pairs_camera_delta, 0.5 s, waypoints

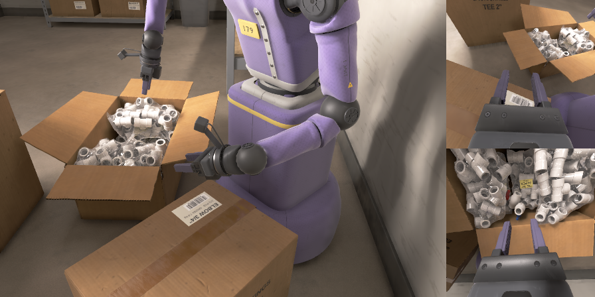R -271 -212 1212, -24 80 55, 7 -56 83, 33. L -89 32 810, -83 6 56, 46 -49 74, 38. Camera 913, 0 -83 -56

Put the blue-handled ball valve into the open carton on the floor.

done
